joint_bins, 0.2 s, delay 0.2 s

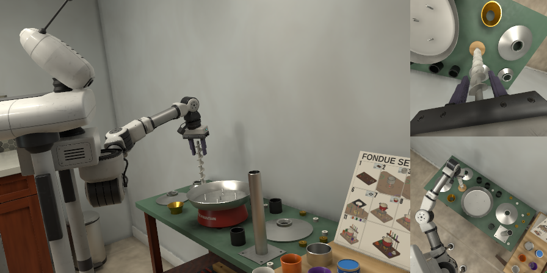R joints -87 101 81 64 88 96 151, 622 538 243, 9 11 -99, -79 61 -1, 44. Torso joints 564. Base. Camera 343 -1229 652, 17 97 -19, 97 -19 -11

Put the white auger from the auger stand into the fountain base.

128 129 128 128 127 129 128 39 128 128 128 128
